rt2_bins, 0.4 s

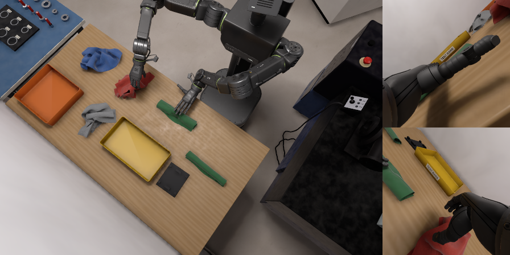R 518 -380 933, 0 0 -100, 99 17 0, 59, tips 13 4 104, 18 74 105, 4 75 106, -10 75 102, -23 76 91. L 471 -140 816, 41 -3 -91, -91 7 -41, 81, tips 103 -3 28, 23 -122 80, 4 -129 85, -15 -122 82, -34 -103 72. Base. Camera 874 176 2095, -24 -16 -96, -55 84 0

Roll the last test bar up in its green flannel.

0 128 128 128 128 128 128 68 128 128 128 128 128 128 128 128 128 128 128 128 128 128 128 130 125 115 129 131 142 0 128 128 128 128 128 128 128 128 128 128 128 128 128 128 128 128 128 128
